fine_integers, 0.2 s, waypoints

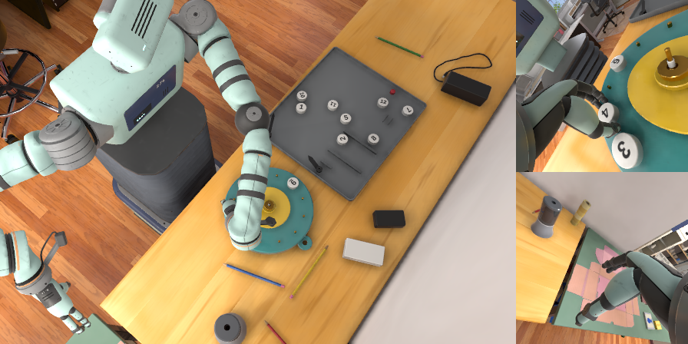R 361 -482 262, 1 0 -100, 94 -34 0, 81, tips 13 -10 103, 18 89 104, 3 90 105. L 455 -73 42, 0 0 -100, 93 -37 0, 39, tips 16 -13 104, 21 -66 105, 5 -65 105. Base. Camera 718 -310 1198, -23 31 -92, 79 61 1
36123,-48172,26216,25681,18080,117,8060,1261,-1035,10330,1783,8899,10428,339,8963,10528,45457,-7323,4173,-25941,-17640,-19,3917,1587,-1348,10449,2089,-6555,10541,531,-6494,10524,0,0,0

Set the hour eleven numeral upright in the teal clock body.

36124,-48161,26211,25680,18078,118,8060,1258,-1031,10331,1785,8896,10429,337,8961,10529,45473,-7286,4132,-26007,-17570,-95,4034,1363,-1227,10445,1987,-6514,10541,523,-6540,10524,-8,-4,-3
